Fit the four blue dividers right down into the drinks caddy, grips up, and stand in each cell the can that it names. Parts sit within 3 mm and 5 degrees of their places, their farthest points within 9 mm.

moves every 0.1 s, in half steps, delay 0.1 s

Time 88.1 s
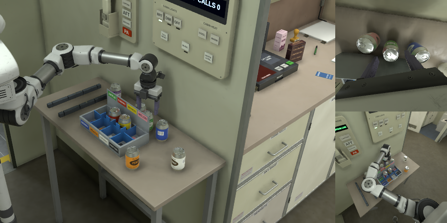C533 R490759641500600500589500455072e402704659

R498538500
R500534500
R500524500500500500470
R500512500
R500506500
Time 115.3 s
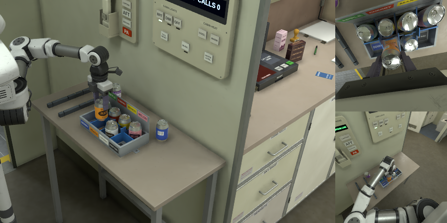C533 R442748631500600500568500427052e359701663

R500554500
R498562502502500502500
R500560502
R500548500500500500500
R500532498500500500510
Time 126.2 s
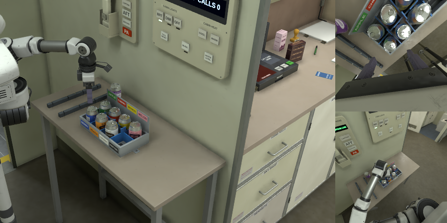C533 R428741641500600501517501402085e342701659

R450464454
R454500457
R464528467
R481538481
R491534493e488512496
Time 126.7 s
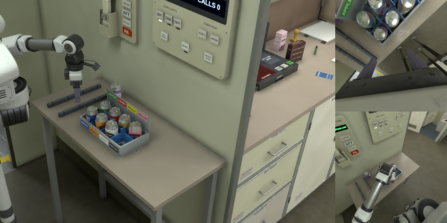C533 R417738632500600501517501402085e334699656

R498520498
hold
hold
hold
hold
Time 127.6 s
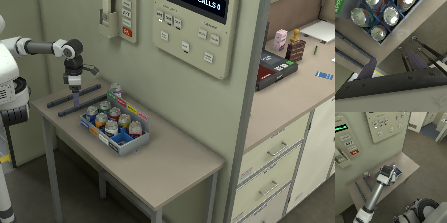C533 R417741631499600501517501402085e332701655

done
